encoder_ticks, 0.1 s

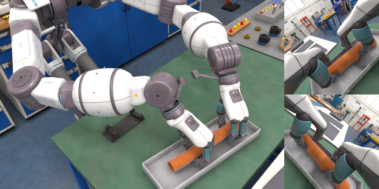R joints 114 34 -70 68 57 -68 33, 1011 -225 40, -2 0 -100, 100 1 -2, 27, tips 28 30 154, 30 80 155, 6 75 156. L joints 121 6 -78 42 74 -57 10, 1045 -85 42, -2 -2 -100, -88 47 0, 19, tips 27 -37 153, 29 -80 154, 6 -74 154. Torso joints 288. Camera 1264 -672 744, -54 52 -66, 74 67 -7
3349,2432,1254,2826,2698,1270,2425,27,28,30,154,30,80,155,6,75,156,3424,2111,1158,2528,2893,1396,2157,19,27,-37,153,29,-80,154,6,-74,154,288

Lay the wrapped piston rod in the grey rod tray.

3340,2438,1255,2839,2693,1275,2431,12,25,66,142,29,56,146,6,62,149,3416,2122,1156,2551,2885,1401,2168,4,26,-68,142,29,-58,147,6,-63,150,289
